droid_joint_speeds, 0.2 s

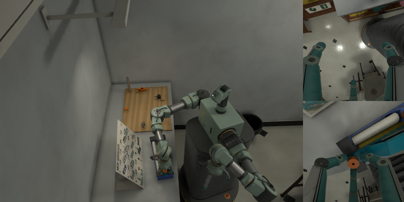R joints 91 -3 -95 83 -120 102 34, 455 111 88, 0 0 -100, -93 -36 0, 37, tips 0 -27 146, 23 13 146, -23 13 147. L joints 153 76 -109 130 -108 146 -89, 253 361 329, 0 0 -100, 0 -100 0, 142, tips 0 82 147, 71 -41 147, -71 -41 147. Torso joints 300. Base. Camera 718 919 1624, -18 -68 -71, -95 30 -6

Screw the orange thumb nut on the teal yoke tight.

[0.04, 0.00, -0.13, 0.03, 0.13, -0.20, -2.12, 0.73, 0.000, 0.000, 0.000, 0.000, 0.000, 0.000, 0.000, 0.000, 0.000, -0.05, 0.03, 0.01, 0.05, 0.01, -0.07, 0.06, 0.00, 0.000, 0.000, 0.000, 0.000, 0.000, 0.000, 0.000, 0.000, 0.000, 0.022, 0.000, 0.000, 0.00]
